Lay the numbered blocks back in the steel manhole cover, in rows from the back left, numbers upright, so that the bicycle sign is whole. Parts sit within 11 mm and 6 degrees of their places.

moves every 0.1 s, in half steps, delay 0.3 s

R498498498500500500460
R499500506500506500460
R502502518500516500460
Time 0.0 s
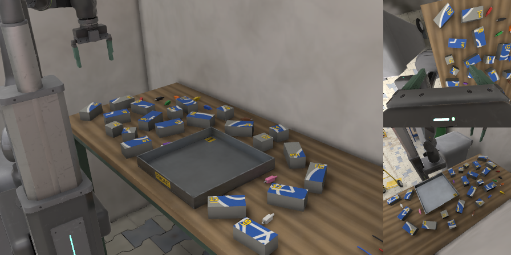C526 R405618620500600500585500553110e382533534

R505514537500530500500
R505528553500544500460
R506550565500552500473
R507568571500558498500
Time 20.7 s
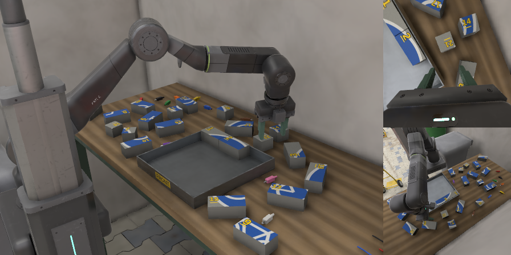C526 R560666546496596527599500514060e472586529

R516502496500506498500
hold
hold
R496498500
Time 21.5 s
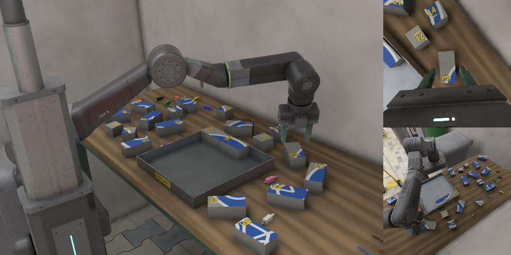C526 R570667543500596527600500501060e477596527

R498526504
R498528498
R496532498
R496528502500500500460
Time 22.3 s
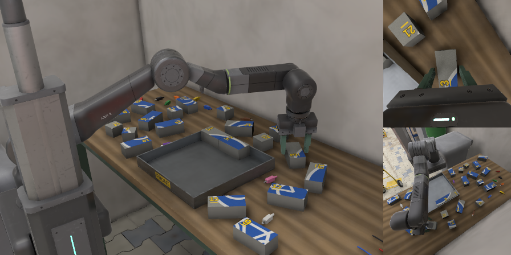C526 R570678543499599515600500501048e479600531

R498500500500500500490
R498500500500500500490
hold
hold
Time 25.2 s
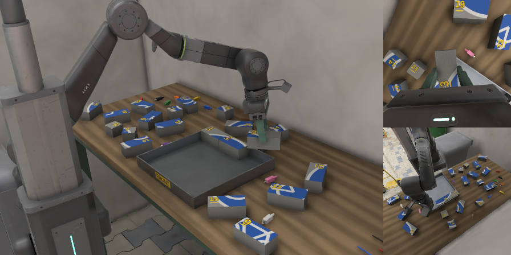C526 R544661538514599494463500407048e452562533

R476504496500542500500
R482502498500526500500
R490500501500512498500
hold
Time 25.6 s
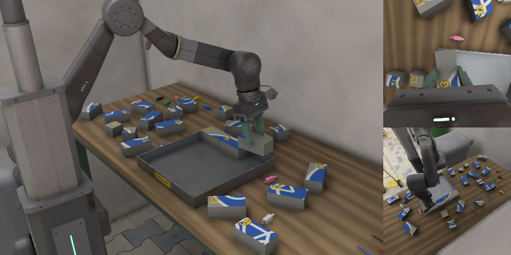C526 R537663537509599489426500433048e450561534

hold
hold
R498504502
R500514502
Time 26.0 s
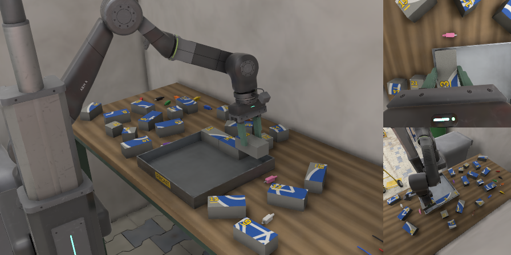C526 R536664537509599488420500439048e450560534

R500528502498500500500
R498538502
R496540502
R498534502
R498524500
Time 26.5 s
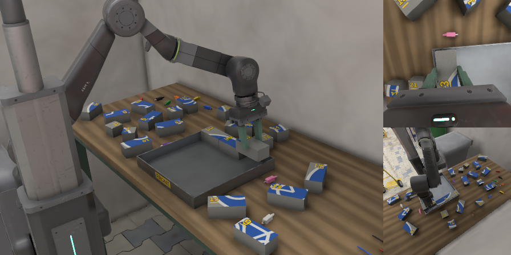C526 R536670537509599488420500439048e453563535

R498518500500500500510
R498506500500500500505
hold
hold
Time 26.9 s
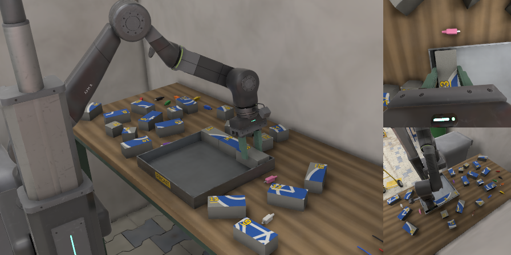C526 R536677537509599488420500439048e455566536

R500498504502500498500
R500494504509498487500
R498488502518496476500
R498482502521494472500
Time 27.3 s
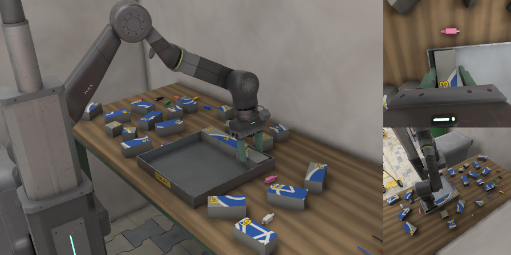C526 R536677537509599488420500439053e455566536

R502486504518496478500
R509494511511498487500
R517498516
R513498511
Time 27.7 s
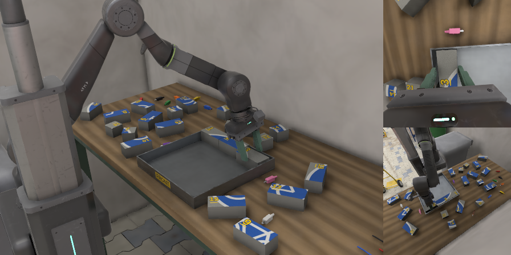C526 R537675537525597501424520438053e449559532

R504498504
hold
hold
R496482500
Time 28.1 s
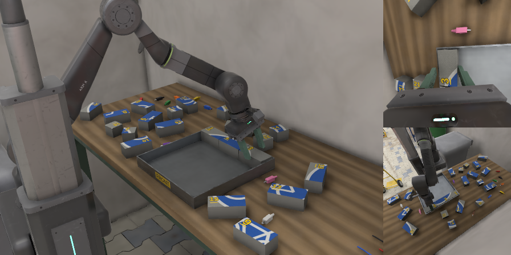C526 R539674539529596504425525439054e450560532

R494468501500498500507
R490462519499490506500
R486466541497480516500
R482472569494468520500
R475478592494456520500
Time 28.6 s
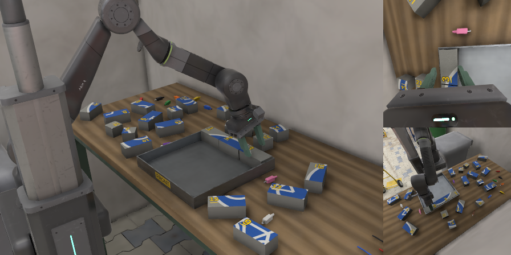C526 R538669541527596504427523436053e448558532

R472486608492448517500
R473494612490444517500
R473498614490442517500
R473498614489442515500
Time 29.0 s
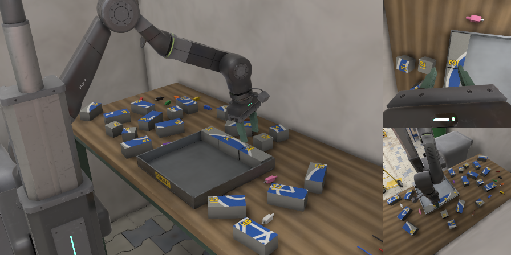C526 R535664556513599505443512418053e448560540

R475498614493442507500
R477500614498442502500
R477500614500442500500
R477500616500440500500
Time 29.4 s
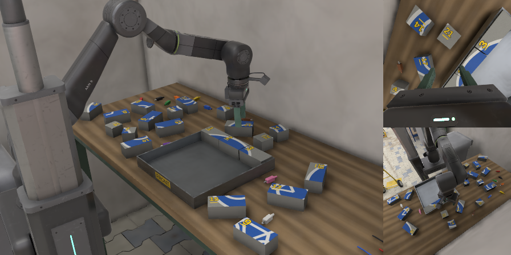C526 R530664582500600500483500401061e449568554

R479502617502440500500
R479506613502442500500
R480508603500448500500
R481508591500454500500
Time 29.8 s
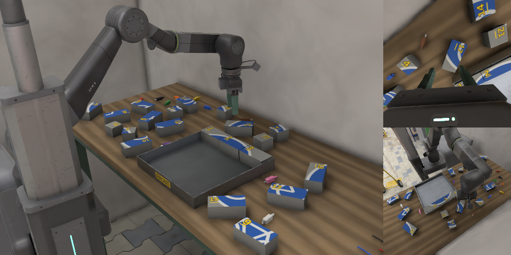C526 R525664607500600499529499404061e447577567

R486508567502466500500
R490506541502478500500
R494502518
R498500504
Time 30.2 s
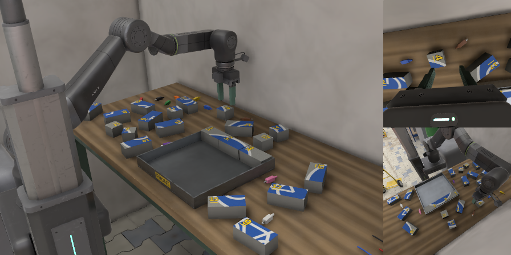C526 R521666629500600499562499422061e446588578

R500500500500500498500
hold
R498498498
R498500498
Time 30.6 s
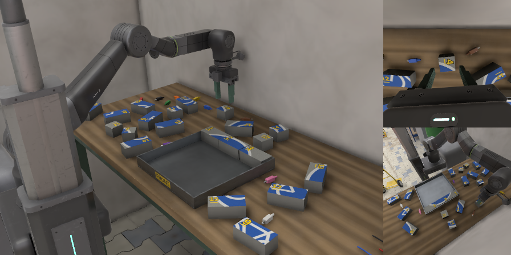C526 R520667633500600500567500426061e446590580

R496518500
R496540500
R498546500502498502500
R498540498502498500460
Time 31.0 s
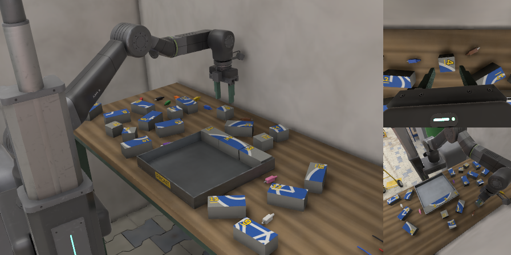C526 R520668633501600500567499426061e446590580

R498524498500500500460
R496512500500500500460
R498504500
R498498498500500500460
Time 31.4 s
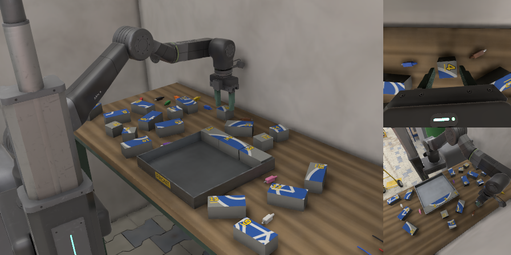C526 R520677633500600500568500427061e447593581

R498498500500500500490
R498498500500500500490
R498498498500500500490
hold
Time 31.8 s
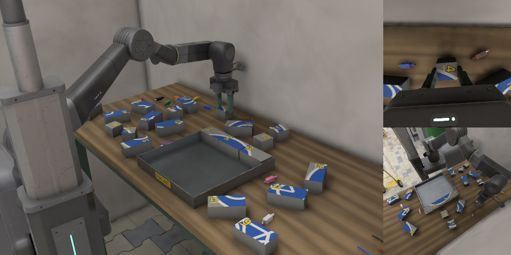C526 R520678633500600500568500427048e447593581

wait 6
R498498496
hold
hold
hold
R498480500
R498460500
R498440500
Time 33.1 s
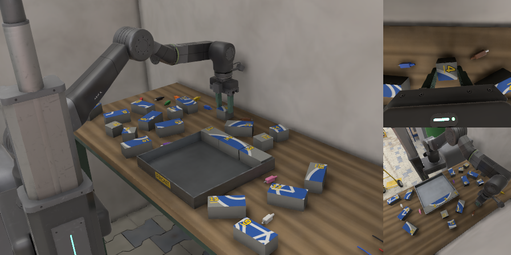C526 R520678633500600500568500427048e447593581

R498434496
R492444481500490500500
R481462464500476500500
R471472441500458500500
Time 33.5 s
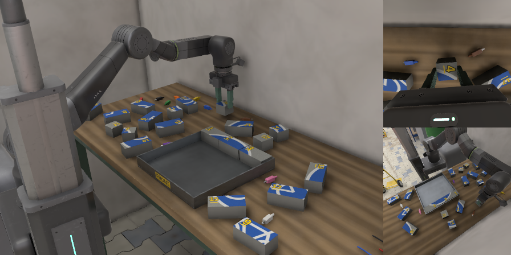C526 R520667633500600500568500427048e446589580

R461478420500444500500
R455484405500434500500
R453490401500430500500
R451496399500428500500
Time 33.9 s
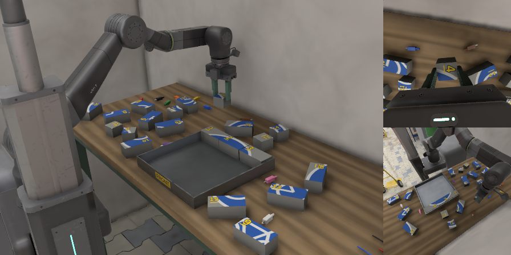C526 R516662623500600500583500445048e441574571

R451498399498428500500
R451502399498428500500
R453504401500428502500
R454506409500434502500
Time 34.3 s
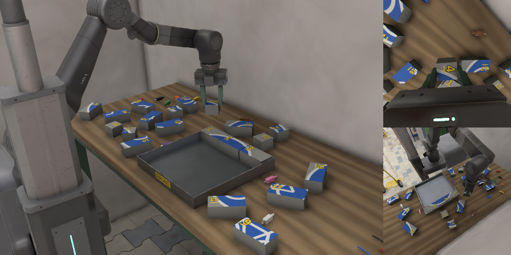C526 R504661599500600500600500502048e433558558

R459506420498442500500
R471506441498456500500
R481504462500472500500
R490502483500486500500
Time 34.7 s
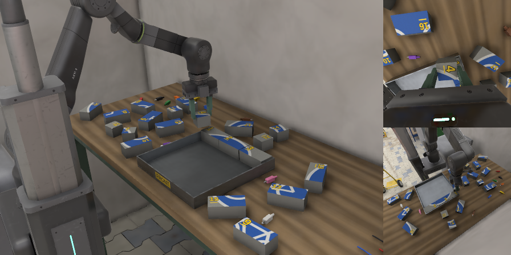C526 R495662579500600500587500549048e427549547

hold
R498498500
hold
hold
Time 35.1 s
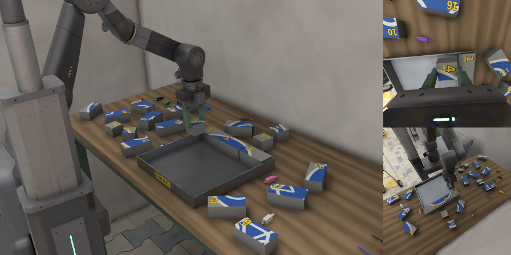C526 R493663574500600500580500561048e426547545

hold
hold
R498498502
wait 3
R498506498
